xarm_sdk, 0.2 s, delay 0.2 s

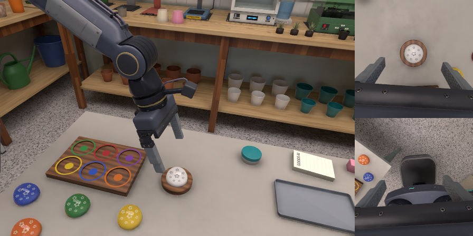R 376 31 306, 0 0 -100, 0 -100 0, 110. L 396 613 108, 26 20 -95, 62 -78 0, 110. Camera 737 413 488, -68 43 -59, 51 86 4
right.set_servo_cartesian([375.7, 30.7, 305.7, 179.9, 0.1, 0.1])
right.set_gripper_position(850)
left.set_servo_cartesian([396.2, 613.0, 108.1, 179.7, -19.1, 38.6])
left.set_gripper_position(848)

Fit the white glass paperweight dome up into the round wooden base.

right.set_servo_cartesian([375.5, 30.7, 305.8, 179.9, 0.0, 0.1])
left.set_servo_cartesian([369.3, 591.7, 142.5, 179.6, -18.9, 38.6])
